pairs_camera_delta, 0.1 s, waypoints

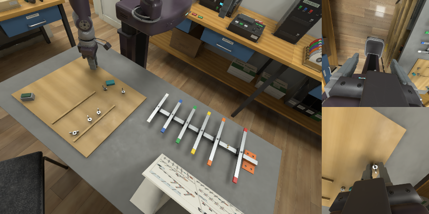R -342 -215 773, -16 56 81, -4 -83 56, 24. L 299 -441 695, -16 56 81, -55 64 -54, 94. Base. Camera 593, 16 -56 -81

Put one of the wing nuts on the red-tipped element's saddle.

R: position x=+0 y=+0 z=-1 grip=-24 | L: position x=+0 y=+1 z=+0 | base forward=+0 left=+0 turn_left=+0.0
